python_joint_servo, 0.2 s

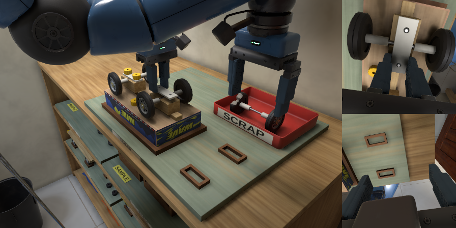R joints 15 25 82 0 -107 -17, 564 -346 1016, 0 0 -100, 4 -100 0, 94. L joints -32 28 65 0 -93 124, 524 -63 951, 0 0 -100, -100 -4 0, 25. Torso joints 831. Base. Camera 190 -615 1248, 48 71 -52, 82 -57 -3
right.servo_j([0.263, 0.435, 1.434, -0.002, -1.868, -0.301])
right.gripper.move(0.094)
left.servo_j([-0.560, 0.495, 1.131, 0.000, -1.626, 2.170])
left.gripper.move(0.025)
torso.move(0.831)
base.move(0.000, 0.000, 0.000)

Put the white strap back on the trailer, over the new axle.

left.servo_j([-0.560, 0.496, 1.117, 0.000, -1.612, 2.169])
left.gripper.move(0.000)
